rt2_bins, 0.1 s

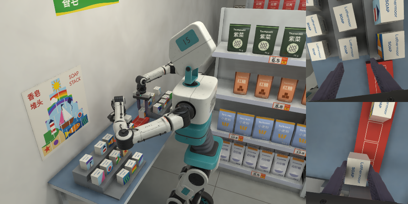R 465 -137 121, -1 -1 -100, 100 2 -1, 46. L 428 230 146, 1 0 -100, 100 -2 1, 66. Base. Camera -263 1269 1059, 37 -80 -48, -91 -41 -2

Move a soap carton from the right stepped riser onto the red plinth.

0 135 135 124 127 127 127 176 125 136 129 128 128 128 124 128 128 128
